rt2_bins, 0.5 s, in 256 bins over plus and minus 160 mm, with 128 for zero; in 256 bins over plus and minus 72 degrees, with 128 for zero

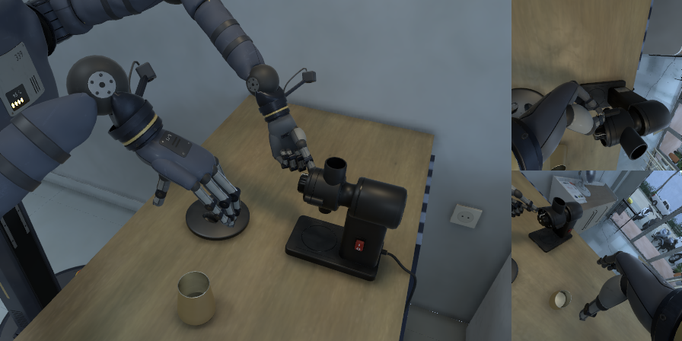R 568 -251 287, 0 0 -100, 100 0 0, 96, tips 15 -12 123, 21 106 124, 4 106 125, -13 107 122, -28 104 102. L 740 23 167, 54 -79 -29, -9 -39 91, 0, tips 16 -34 123, 17 -52 125, 7 -46 63, -10 -43 56, -22 -42 51. Base. Camera 730 -697 717, -12 78 -61, 99 16 1

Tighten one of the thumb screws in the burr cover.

0 128 128 128 128 128 128 0 128 128 128 128 128 128 128 128 128 128 128 128 128 128 128 128 128 128 128 128 128 241 125 156 139 123 99 143 128 128 128 128 128 128 128 128 128 128 128 128
